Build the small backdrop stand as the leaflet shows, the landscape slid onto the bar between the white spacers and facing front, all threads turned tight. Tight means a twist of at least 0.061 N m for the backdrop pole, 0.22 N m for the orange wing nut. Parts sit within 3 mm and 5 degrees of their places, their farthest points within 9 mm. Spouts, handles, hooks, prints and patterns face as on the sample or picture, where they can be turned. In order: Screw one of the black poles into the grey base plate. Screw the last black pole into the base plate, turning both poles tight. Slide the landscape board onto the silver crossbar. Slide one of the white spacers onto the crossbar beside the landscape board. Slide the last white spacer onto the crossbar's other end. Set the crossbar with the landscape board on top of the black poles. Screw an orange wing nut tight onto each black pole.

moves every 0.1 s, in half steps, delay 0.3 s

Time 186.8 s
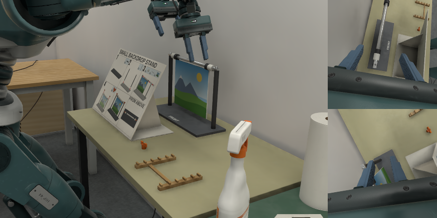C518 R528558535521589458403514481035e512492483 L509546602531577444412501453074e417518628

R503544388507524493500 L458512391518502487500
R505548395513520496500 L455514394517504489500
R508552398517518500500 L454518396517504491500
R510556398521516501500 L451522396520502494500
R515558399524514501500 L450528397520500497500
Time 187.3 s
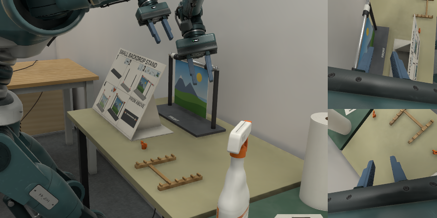C518 R529568503516586452403521506035e516494456 L500549572541581457412522457035e412520630

R518558402525512503500 L448534401520500500500
R520558405527512504500 L451542407520500505500
R523558408528510505500 L457552410521500510500
R526560408528508505500 L463564413521500515500
R529560408528506505500 L470574417519500521500
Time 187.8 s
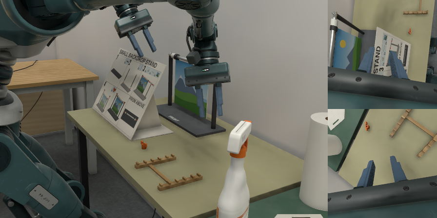C518 R532584475509595470404516524035e507502423 L486556544544585473413533463035e426521622

R530560409527506507500 L484586425519500527500
R530554418524506507500 L497594435517500528500
R519532449 L511600446514502531500
R507508484503500500500 L525600457512502531500
L539600466510502530500
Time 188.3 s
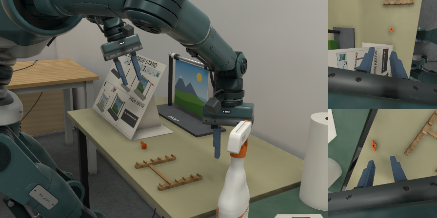C518 R539599453502600494406504533035e496508406 L479574523530595489408525469035e444526603

R501500501 L545592474507502524500
L531556486503502514500
hold
hold
hold
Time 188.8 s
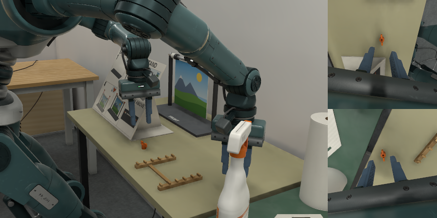C518 R542603446500600500406500534035e493509404 L486601511502600500404502472035e452536579

hold
L500500500
R497514500500502500500 L500516500500504500500
R496542501500506500500 L497544500500512500500
R497556500500508500500 L497558500500514500500
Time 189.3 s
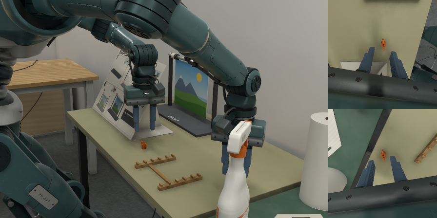C518 R542603446500600500406500534035e494509404 L487603511500600500404500472035e452537577

R499550501 L500550500500508500500
R500534500 L499536499
R500518500 L500520500
R500506500 L500508500
hold
